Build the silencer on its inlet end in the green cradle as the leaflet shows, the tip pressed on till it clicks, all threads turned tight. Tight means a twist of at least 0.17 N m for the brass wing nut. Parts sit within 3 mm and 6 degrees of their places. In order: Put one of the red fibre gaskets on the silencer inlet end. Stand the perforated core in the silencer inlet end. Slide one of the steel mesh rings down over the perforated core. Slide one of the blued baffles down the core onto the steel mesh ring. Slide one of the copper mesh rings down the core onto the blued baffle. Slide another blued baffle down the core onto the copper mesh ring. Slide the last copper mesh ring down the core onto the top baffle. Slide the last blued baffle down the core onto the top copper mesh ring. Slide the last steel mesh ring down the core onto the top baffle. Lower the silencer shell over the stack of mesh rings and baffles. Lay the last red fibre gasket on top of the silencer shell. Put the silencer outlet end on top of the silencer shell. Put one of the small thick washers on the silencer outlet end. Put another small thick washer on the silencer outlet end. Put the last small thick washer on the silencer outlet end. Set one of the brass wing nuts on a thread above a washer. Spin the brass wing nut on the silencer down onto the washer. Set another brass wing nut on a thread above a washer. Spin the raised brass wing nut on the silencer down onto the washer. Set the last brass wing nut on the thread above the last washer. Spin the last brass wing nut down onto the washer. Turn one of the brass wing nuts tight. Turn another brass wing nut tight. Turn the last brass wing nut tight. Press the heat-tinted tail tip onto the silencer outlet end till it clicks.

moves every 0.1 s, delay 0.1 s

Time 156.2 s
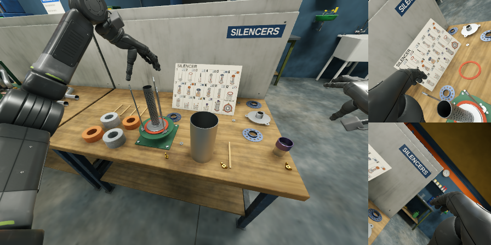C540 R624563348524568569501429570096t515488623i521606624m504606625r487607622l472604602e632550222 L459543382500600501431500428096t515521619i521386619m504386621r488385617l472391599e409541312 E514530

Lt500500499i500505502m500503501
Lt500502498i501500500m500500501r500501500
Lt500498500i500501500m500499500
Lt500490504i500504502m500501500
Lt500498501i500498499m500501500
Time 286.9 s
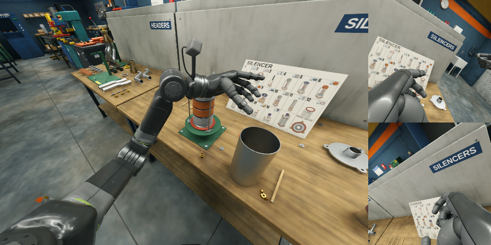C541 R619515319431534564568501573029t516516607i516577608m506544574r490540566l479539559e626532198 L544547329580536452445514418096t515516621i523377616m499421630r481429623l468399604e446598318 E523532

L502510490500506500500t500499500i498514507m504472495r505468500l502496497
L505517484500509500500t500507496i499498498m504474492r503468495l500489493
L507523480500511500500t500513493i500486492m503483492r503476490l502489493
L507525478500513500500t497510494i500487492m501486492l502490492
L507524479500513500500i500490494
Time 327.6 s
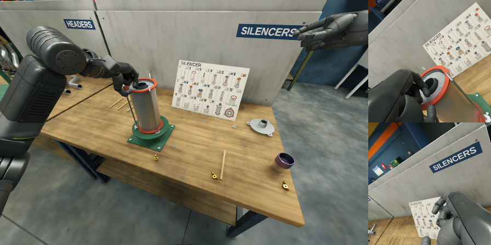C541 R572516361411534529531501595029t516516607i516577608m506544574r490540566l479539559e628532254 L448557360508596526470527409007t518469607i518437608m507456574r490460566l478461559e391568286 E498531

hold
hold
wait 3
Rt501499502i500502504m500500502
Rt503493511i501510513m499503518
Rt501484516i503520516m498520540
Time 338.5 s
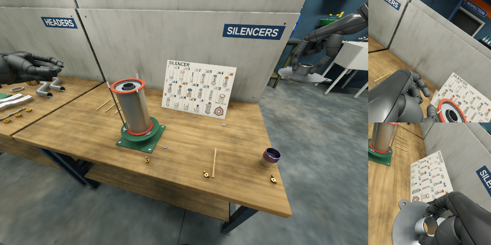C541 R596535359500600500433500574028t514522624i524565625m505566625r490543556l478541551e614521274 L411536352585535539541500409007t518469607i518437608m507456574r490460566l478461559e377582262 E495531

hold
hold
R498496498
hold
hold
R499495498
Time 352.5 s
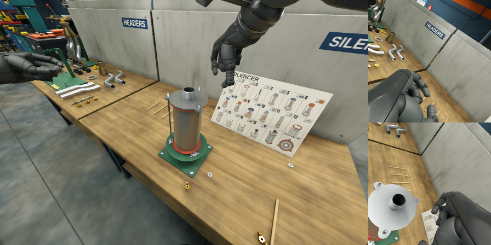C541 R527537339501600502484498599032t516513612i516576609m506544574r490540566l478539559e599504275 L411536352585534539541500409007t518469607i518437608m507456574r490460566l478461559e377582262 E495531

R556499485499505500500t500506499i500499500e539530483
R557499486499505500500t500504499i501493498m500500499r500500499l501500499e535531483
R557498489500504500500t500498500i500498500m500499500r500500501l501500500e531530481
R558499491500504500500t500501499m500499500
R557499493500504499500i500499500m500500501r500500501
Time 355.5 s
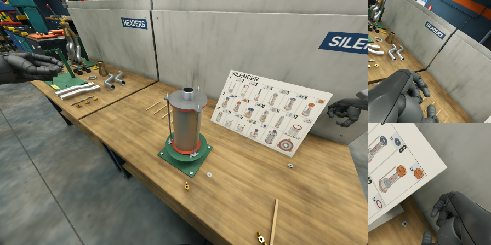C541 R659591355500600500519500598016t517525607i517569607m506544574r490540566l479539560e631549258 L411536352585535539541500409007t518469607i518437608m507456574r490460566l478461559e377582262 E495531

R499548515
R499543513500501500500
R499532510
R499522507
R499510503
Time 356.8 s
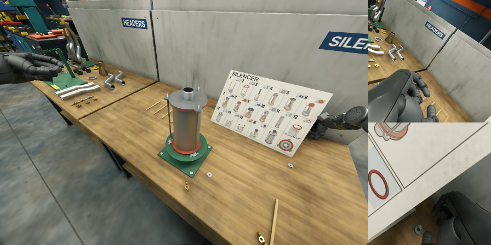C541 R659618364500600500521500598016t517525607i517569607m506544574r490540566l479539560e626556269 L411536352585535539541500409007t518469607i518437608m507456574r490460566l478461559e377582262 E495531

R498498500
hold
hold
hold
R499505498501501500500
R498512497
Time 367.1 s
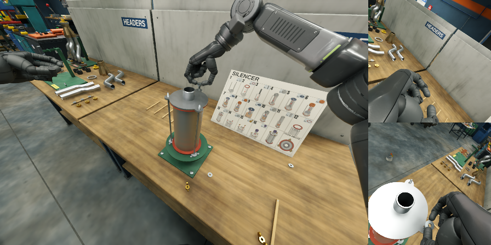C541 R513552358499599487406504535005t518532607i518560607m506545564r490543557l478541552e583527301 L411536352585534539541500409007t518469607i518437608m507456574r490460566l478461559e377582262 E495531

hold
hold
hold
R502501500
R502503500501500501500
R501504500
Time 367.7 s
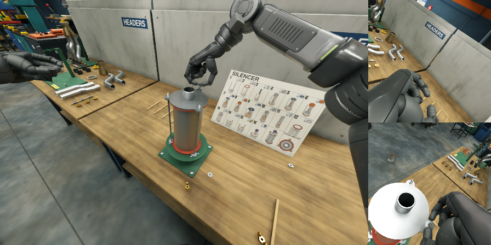C541 R513552358499599486406504534005t518532607i518560607m506545564r490543557l478541552e583527301 L411536352585534539541500409007t518469607i518437608m507456574r490460566l478461559e377582262 E495531

R501504499
R501505499t499503497i501497499
R501505499
R501505499
R501504499
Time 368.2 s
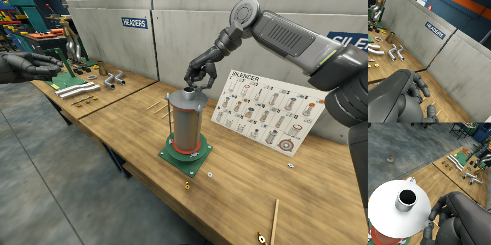C541 R513555358498599486406503535005t518532606i519560608m506545564r490543557l478541552e584529301 L411536352585534539541500409007t518469607i518437608m507456574r490460566l478461559e377582262 E495531

R501503499
hold
hold
Rt500501499i500498499
Rt501500500i500499500
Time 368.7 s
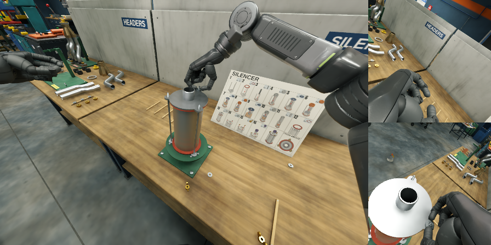C541 R514556358498599486406503535005t518532606i519561608m506545564r490543557l478541552e585529302 L411536352585534539541500409007t518469607i518437608m507456574r490460566l478461559e377582262 E495531

Rt500499500i500501500
Rt500498500i500502500
Rt500497500i500503500
R501499499t500496500i500504500
Ri499505500
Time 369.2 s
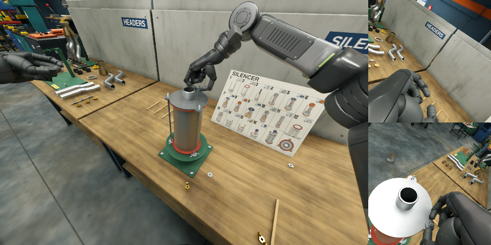C541 R513556358498599486406503535010t518529606i519563607m506545564r490543557l478541552e585530301 L411536352585534539541500409007t518469607i518437608m507456574r490460566l478461559e377582262 E495531

hold
Ri499503501
hold
Ri500501501
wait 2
R501492499t499497500i500504500m500499504r500500503l500499502
R501483499i499504500m500499507r500500504l501497503
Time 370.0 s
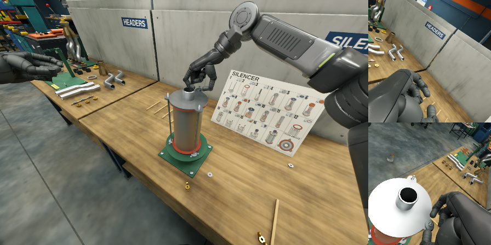C541 R514556358498599486406503535014t518527606i518567608m506545564r490543557l478541552e585529301 L411536352585534539541500409007t518469607i518437608m507456574r490460566l478461559e377582262 E495531

R501474499i499502500m500499507r500498506l501497504
R501471498i500499500m500500505r500499503l501498503
R501474498m500500503r500500502e489486498
R501480498i500499500m500500502r500500502l500500502
R501488499
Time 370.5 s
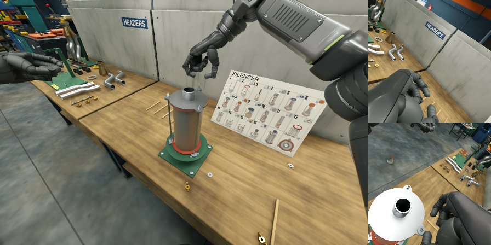C541 R513544358498599486406503534017t517524606i517569608m506544573r490541563l479538557e581525301 L411536352585534539541500409007t518469607i518437608m507456574r490460566l478461559e377582262 E495531

hold
Rr500499501l500501501
hold
Rr500499501
R501496498l501500501e498503502 L501495498
R501489497501500500500e495506505 L501488497e502491500
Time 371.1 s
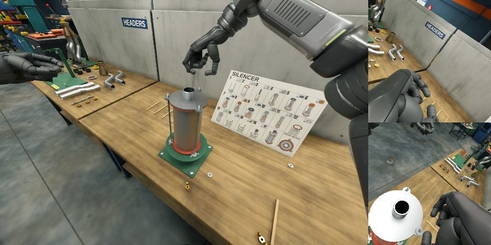C541 R513543358498599486406503535017t517524606i517569608m506543574r490540566l478539559e579523301 L411536352585534539541500409007t518469607i518437608m507456574r490460566l478461559e377582262 E495531

R501480497e490504505 L502479496501500500500e503483499
R502474497e485499504 L502473497e504477499
R502472498e482493503 L501471498e505473500
R501474499e482489500 L500474499e505474499
R501477499e484486499 L501478500e505476498
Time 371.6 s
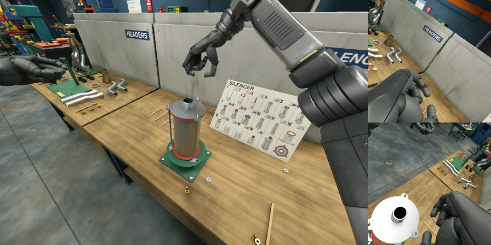C539 R513541364498599487406503534017t517524606i517569608m506543574r490540566l479539560e572532309 L410534357586534539541501409007t518469607i518437608m507456574r490460566l478461559e379580267 E495531

R501478500e486484498 L502478500e505476498
R501480500e487483497 L502478500e505477498
R501479500e485483497 L501478500e505477499
R502479500e484483498 L501480500e505478499
R501484500e486486498 L501484500e505481498
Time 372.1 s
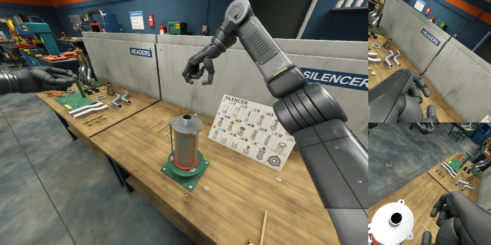C536 R512544371498599487406503534017t517524606i517569608m506543574r490540566l479539560e564537314 L410537364586534539541501409007t518469607i518437608m507456574r490460566l478461559e381582273 E495531

R501493500e489494499 L501491501e504487498
R501498500e492500501 L501497501e502495500
L502500500499500500500
R501499499500500500500
hold
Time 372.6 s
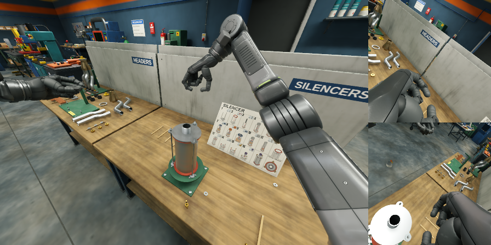C534 R512547374499599486406503534017t517524606i517569608m506543574r490540566l479539560e561542317 L410540367586534539541500409007t518469607i518437608m507456574r490460566l478461559e381585275 E495531

hold
R509504496 L501498498
R516512494
R526522492501499500500
R532528490
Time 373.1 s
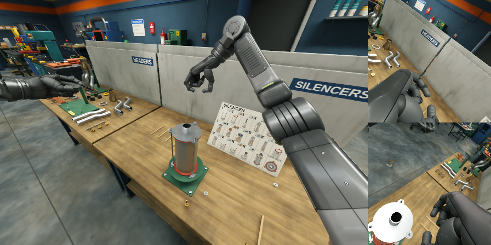C534 R516551373499599487406503534017t517524606i517569608m506543574r490540566l479539560e569549317 L410540367586534539541500409007t518469607i518437608m507456574r490460566l478461559e381585275 E495531

R537533488501499500500
R539536486501498500500
R541538486501498500500
R541538487501498500500
R541538487501499500500
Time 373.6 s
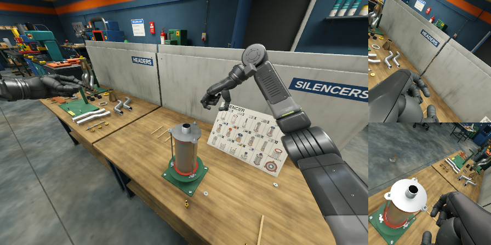C534 R535570367499599490405503532017t517524606i517569608m506543574r490540566l479539560e588568311 L409540367586534539541500409007t518469607i518437608m507456574r490460566l478461559e381585275 E495531

R541537487501499500500
R541538486501498500500
R541538486501498500500e532520472
R540537487501498500500
R540537487501498500500
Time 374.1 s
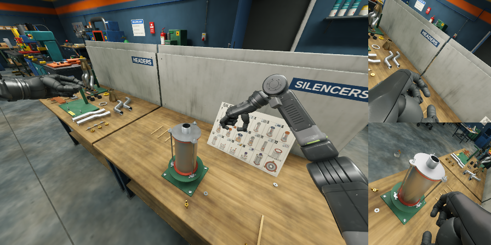C534 R554588361500600492404502529017t517524606i517569608m506543574r490540566l479539560e602579300 L409540367585534539541500409007t518469607i518437608m507456574r490460566l478461559e381585275 E495531

R540538487501499500500
R540537487502499500500
R541538486502498500500
R540538486
R540538487501499500500
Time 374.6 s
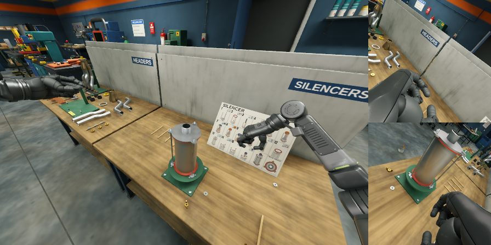C534 R577610354499600495403501526017t517524606i517569608m506543574r490540566l479539560e617588281 L409540368585534539541500409007t518469607i518437608m507456574r490460566l478461559e381585275 E495531

R540538487501499499500
R540537487502498499500
R540537487
R540538487501498500500
R539537487502498500500
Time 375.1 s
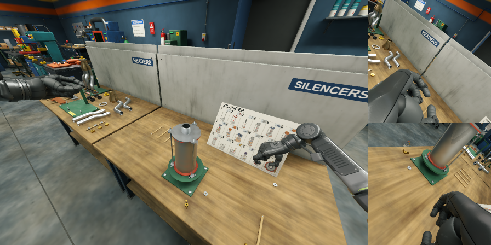C534 R598631347500600497403501524017t517524606i517569608m506543574r490540566l479539560e622590270 L409540368585534539541500409007t518469607i518437608m507456574r490460566l478461559e381585275 E495531

R536534488
R532530489501499499500
R524523491501499499500
R517516493
R509508496
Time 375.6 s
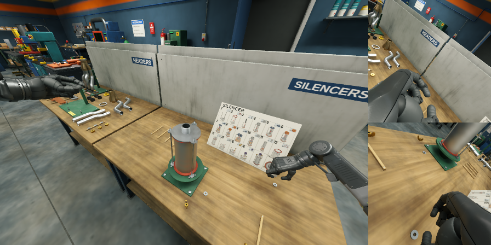C534 R613646342500600499402500522017t517524606i517569608m506543574r490540566l479539560e622592267 L409540368585534539541500409007t518469607i518437608m507456574r490460566l478461559e381585275 E495531

hold
hold
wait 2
R499498500
hold
R498498500
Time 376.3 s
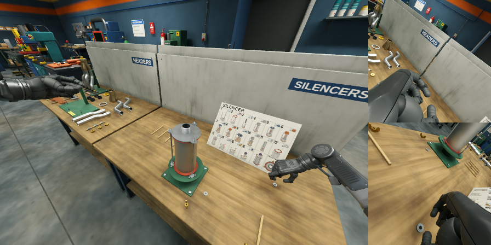C534 R616648342500600500402500522017t517524606i517569608m506543574r490540566l479539560e622592267 L409540368585534539541500409007t518469607i518437608m507456574r490460566l478461559e381585275 E495531

hold
hold
hold
R499506500
R498513501
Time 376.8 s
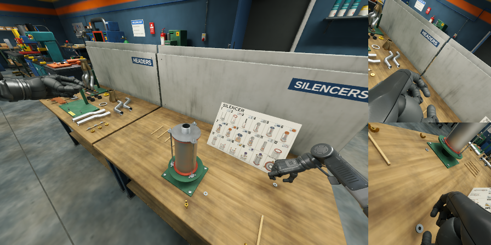C534 R615649342500600500402500522017t517524606i517569608m506543574r490540566l479539560e622593267 L409540368585534539541500409007t518469607i518437608m507456574r490460566l478461559e381585275 E495531

R497517501501499500500
R498517500
R499515499
R500511499
R500508499
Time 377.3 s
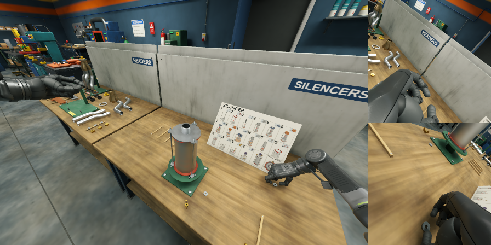C534 R615657342500600500402500521017t517524606i517569608m506543574r490540566l479539560e620596268 L409540368585534539542500409007t518469607i518437608m507456574r490460566l478461559e381585275 E495531

R500506499
hold
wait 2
Rt500503500i500498500
Rt500505500i500495500
hold
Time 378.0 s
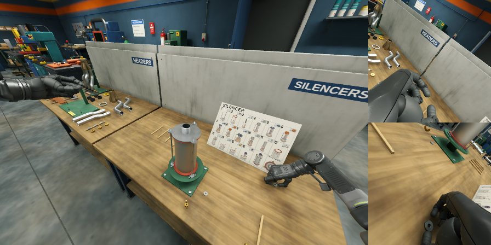C534 R615659342500600500402500521015t517526606i517568607m506543574r490540566l479539560e619597269 L409540368585534539541500409007t518469607i518437608m507456574r490460566l478461559e381585275 E495531

Ri500496500
Rt500502500i500496501
Ri500496501
Rt500502500i500496500
Rt500503500i500495500
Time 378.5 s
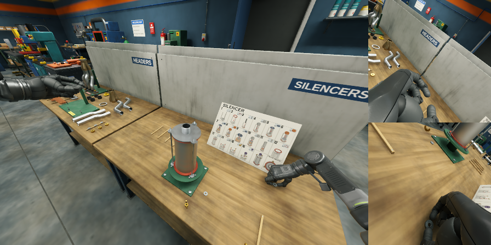C534 R615659342500600500402500521007t517530606i518562608m506543574r490540566l479539560e619597269 L409540368585534539541500409007t518469607i518437608m507456574r490460566l478461559e381585275 E495531

Rt500504500i500495500
Rt501500500i500499500
R500501499t501503498i501497498m500500498r500501498l500501498
Rm500500497r500500497l501500497
R500500499t501504498i501496498m500500497r500500497l501500497
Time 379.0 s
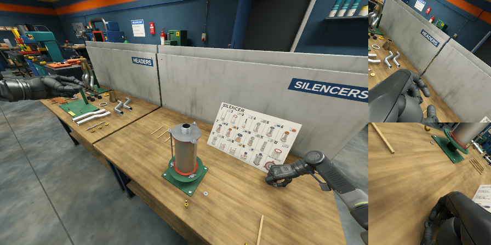C534 R615659342500600501402500521005t518532606i518560607m506543573r490540565l479539558e619597269 L409540368585534539541500409007t518469607i518437608m507456574r490460566l478461559e381585275 E495531

Rm500500497r500500497l501500497
Rt500503499m500500497r500500497
Rm500500497r500500497l500500498
hold
Rm500500497r500501498l500501498
R499497499
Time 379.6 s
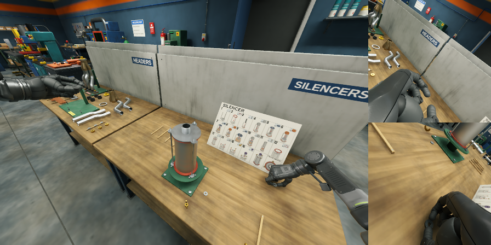C534 R615659342500600500402500521005t518532606i519560608m506544567r490540560l479539554e619597269 L409540368585534539541500409007t518469607i518437608m507456574r490460566l478461559e381585275 E495531

R499492499
R499486500m500501499r500501499l500501499
R499483500
R494480499500501500500
R486475498
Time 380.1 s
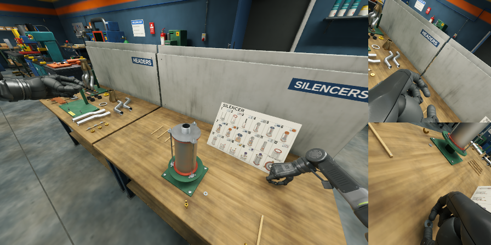C534 R615655342500600500402500521005t518532607i519560608m506544565r490541558l479541552e620595268 L409540368585534539541500409007t518469607i518437608m507456574r490460566l478461559e381585275 E495531

R476471497500502501500
R466466496500503501500
R460464495500504500500
R457462495500504500500
R457462495500504501500
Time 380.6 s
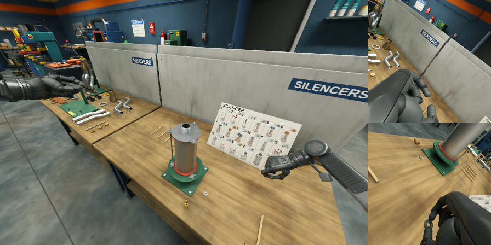C534 R599638341501600500403501526005t518532607i519560607m506544565r490541558l479541552e625590262 L409540368585534539541500409007t518469607i518437608m507456574r490460566l478461559e381585275 E495531

R458461495500504501500
R458462495500503501500
R457462495500503501500
R457462495500504501500
R458462495500504500500
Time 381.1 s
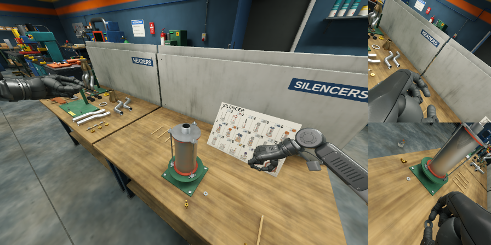C534 R577618339500600500405500532005t518532607i519560607m506544565r490541558l479541552e625588265 L409540368585534539542500409007t518469607i518437608m507456574r490460566l478461559e381585275 E495531

R458462495500504501500
R458462495500504501500
R458463495500503501500t500504498i500496499r499501499
R458463495500503500500
R458462495500504500500
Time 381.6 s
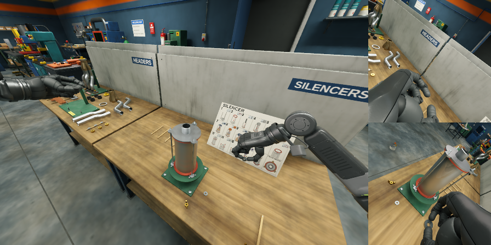C534 R555599337500600500408500538005t518532607i518560608m506544565r490542557l478541552e618587279 L409540368585534539542500409007t518469607i518437608m507456574r490460566l478461559e381585275 E495531

R458461495500504501500
R458462495500503501500
R458462495500503501500
R457464496500504501500
R456465498500504500500
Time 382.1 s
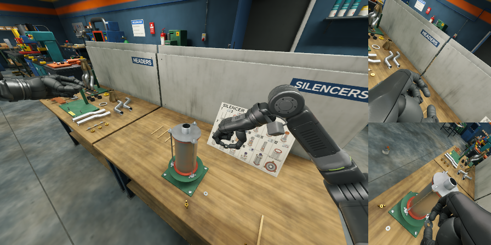C534 R535582335500600500410500544005t518532607i518560608m506544565r490542557l478541552e607583295 L409540368585534539542500409007t518469607i518437608m507456574r490460566l478461559e381585275 E495531

R454471503500504500500
R452478511500505500500
R452490519500505501500
R455501526500504501500
R459510532501504501500
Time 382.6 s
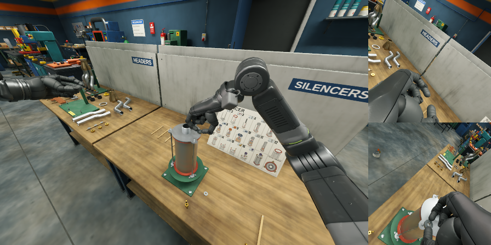C534 R508569341500600499414500551005t518532607i518560608m506545565r490542557l478541552e582572313 L410540368585534539542500409007t518469607i518437608m507456574r490460566l478461559e381585275 E495531

R463516535501504501500
R466520535501504501500
R470519532501503500500
R477515526501502500500
R483511519501502501500
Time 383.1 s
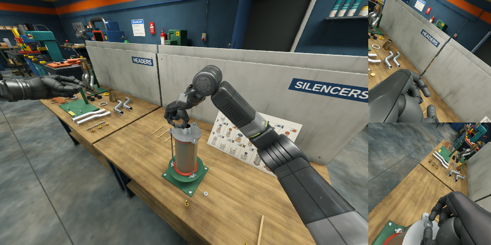C534 R489578358500600499418501557005t518532607i518560608m506545565r490542557l478541552e566572317 L410540367585534539542500409007t518469607i518437608m507456574r490460566l478461559e381585275 E495531

R490507512
R497504505
hold
hold
hold
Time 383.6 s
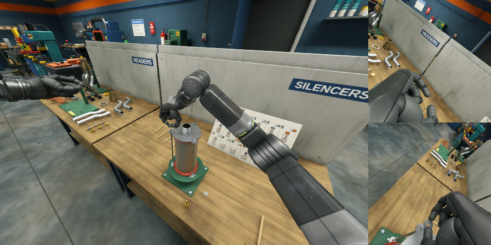C534 R485581363499600500418500558005t518532607i518560608m506545565r490542557l478541552e564573317 L410540367585534539542500409007t518469607i518437608m507456574r490460566l478461559e381585275 E495531

hold
hold
R502499499
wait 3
R502500499
R503502498
R503503498
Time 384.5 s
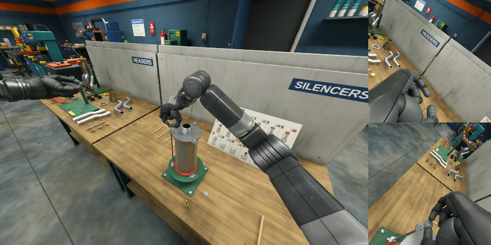C534 R486581363499600500419500558005t518532607i518560608m506545565r490542557l478541552e564573317 L410540367585534539541500409007t518469607i518437608m507456574r490460566l478461559e381585275 E495531

R502504499
R502504499499500500500
R501504499
R501504499
R501504499
